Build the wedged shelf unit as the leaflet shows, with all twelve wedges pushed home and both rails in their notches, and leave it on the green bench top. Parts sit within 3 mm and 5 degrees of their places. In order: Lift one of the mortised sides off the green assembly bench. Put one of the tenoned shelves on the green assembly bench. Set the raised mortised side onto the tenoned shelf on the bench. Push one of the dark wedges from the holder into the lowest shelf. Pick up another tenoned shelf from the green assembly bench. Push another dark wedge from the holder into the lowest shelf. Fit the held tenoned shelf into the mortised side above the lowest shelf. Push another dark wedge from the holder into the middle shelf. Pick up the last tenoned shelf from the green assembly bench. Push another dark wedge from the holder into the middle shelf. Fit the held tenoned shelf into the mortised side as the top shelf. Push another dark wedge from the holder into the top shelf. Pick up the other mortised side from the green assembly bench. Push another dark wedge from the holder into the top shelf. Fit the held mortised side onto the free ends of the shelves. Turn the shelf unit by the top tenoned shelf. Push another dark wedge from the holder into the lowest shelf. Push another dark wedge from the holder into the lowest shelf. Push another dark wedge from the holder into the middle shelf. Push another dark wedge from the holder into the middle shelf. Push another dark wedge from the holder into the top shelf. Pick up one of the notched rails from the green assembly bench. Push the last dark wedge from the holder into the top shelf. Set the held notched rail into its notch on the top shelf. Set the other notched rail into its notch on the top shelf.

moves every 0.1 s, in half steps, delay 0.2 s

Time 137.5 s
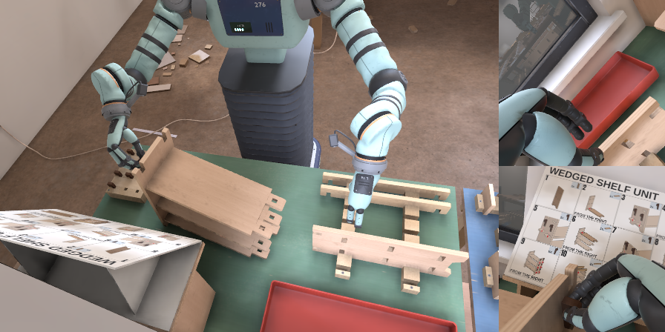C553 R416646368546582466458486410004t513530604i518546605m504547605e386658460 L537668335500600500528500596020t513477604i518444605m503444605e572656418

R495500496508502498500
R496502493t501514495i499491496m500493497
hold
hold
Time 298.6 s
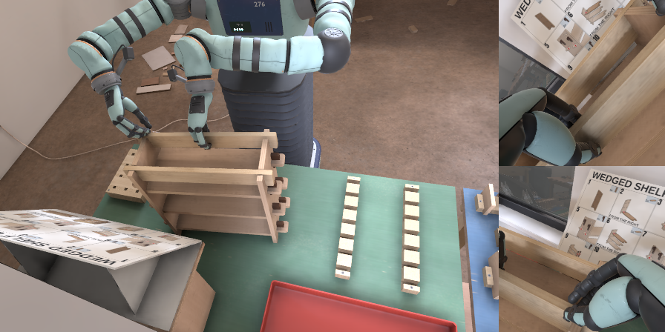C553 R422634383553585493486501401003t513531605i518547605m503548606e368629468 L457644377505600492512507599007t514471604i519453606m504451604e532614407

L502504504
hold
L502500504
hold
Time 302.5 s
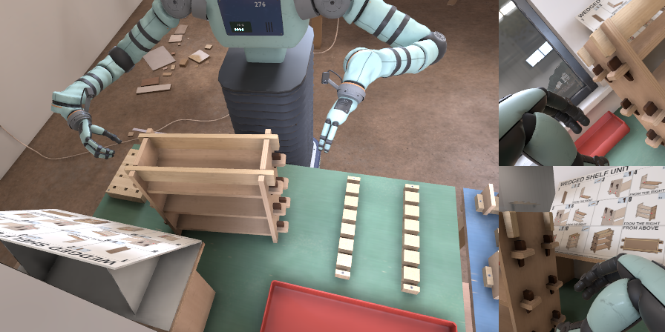C553 R382666400579559482496477403040t513513604i518566605m503565605e366663498 L527661380469588464534546582040t513487604i518435606m504434605e608658454

L501498502
hold
hold
hold
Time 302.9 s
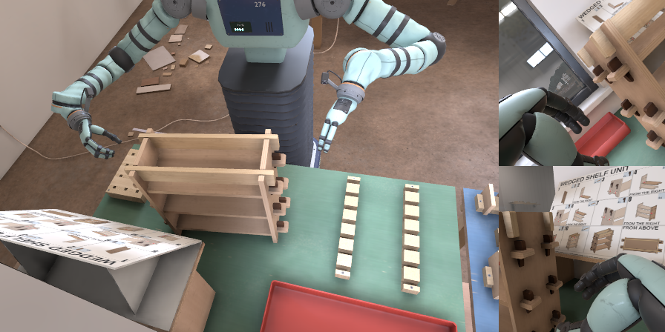C553 R382666400579559482496477403040t513513604i518566605m503565605e366663498 L527661380469588464534546582040t513487604i518435606m504434605e608658454

hold
hold
hold
hold
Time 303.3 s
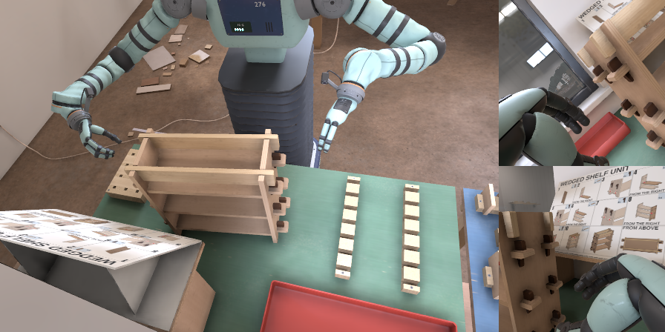C553 R382666400579559482496477403040t513513604i518566605m503565605e366663498 L527661380469588464534546582040t513487604i518435606m504434605e608658454

hold
hold
hold
hold
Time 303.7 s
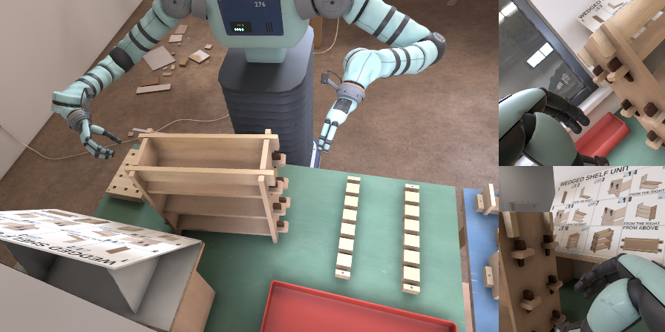C553 R382666400579559482496477403040t513513604i518566605m503565605e366663498 L527661380469588464534546582040t513487604i518435606m504434605e608658454

done
